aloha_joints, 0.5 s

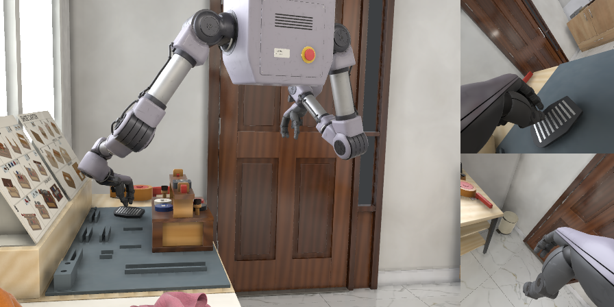R joints -8 15 142 11 -97 12, 380 -300 293, 0 0 -100, 100 0 0, 61, tips 15 9 124, 24 85 125, 5 84 125, -11 40 66, -27 38 59. L joints -6 35 84 91 -53 -78, 419 356 58, 22 -24 -95, -60 73 -32, 1, tips 15 -41 125, 21 -59 126, 5 -55 125, -11 -40 66, -27 -38 60. Torso joints 584. Base. Camera -1231 726 438, 90 -42 -12, -42 -91 2
[-0.108, 0.607, 1.471, 1.582, -0.932, -1.365, 0.01, 0.015, -0.041, 0.125, 0.021, -0.059, 0.126, 0.005, -0.055, 0.125, -0.011, -0.040, 0.066, -0.027, -0.038, 0.060, -0.132, 0.264, 2.482, 0.191, -1.688, 0.209, 0.63, 0.015, 0.009, 0.124, 0.024, 0.085, 0.125, 0.005, 0.084, 0.125, -0.011, 0.040, 0.066, -0.027, 0.038, 0.059, 0.584, 0.000, 0.000, 0.000]

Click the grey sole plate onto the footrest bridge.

[-0.135, 0.612, 1.492, 1.581, -0.889, -1.341, 0.46, 0.015, -0.016, 0.125, 0.023, -0.078, 0.126, 0.005, -0.078, 0.125, -0.012, -0.040, 0.066, -0.027, -0.038, 0.060, -0.132, 0.264, 2.482, 0.191, -1.688, 0.209, 0.63, 0.015, 0.009, 0.124, 0.024, 0.084, 0.125, 0.005, 0.085, 0.125, -0.011, 0.040, 0.066, -0.027, 0.038, 0.059, 0.584, 0.000, 0.000, 0.000]
